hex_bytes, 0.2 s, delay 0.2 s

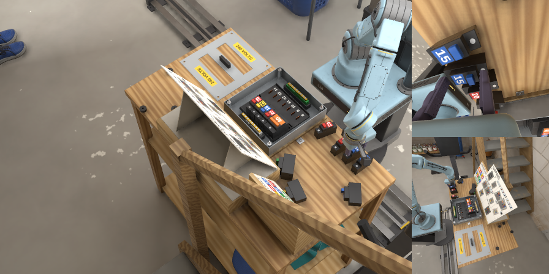R 390 1549 911, 0 100 0, -89 -1 -47, 54. Base. Camera 1613, -5 84 54, 100 6 0

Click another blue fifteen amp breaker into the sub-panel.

8027F580B8008008003F4800800800
